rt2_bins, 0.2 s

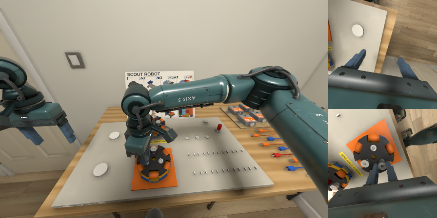R 343 39 99, 0 0 -100, -97 25 0, 22. L 385 323 158, 0 0 -100, -1 100 0, 90. Base. Head -4 32. Camera 119 -6 425, 84 -6 -53, -7 -100 0

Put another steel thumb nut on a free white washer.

0 128 128 124 128 128 108 224 128 128 128 128 128 128 46 128 128 128 128 128
